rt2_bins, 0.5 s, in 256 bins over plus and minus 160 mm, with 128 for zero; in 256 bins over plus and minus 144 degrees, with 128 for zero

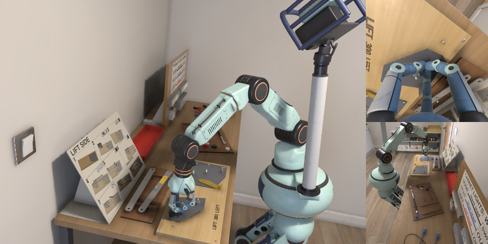R 383 450 55, 0 -1 -100, 100 -1 0, 0, tips 0 -10 143, 5 1 141, -6 3 143. Base. Camera 247 1396 784, 15 -91 -38, -98 -20 9

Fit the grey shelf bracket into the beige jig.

0 128 128 133 128 128 128 234 128 128 130 131 131 130 125 130 130 128 128 128
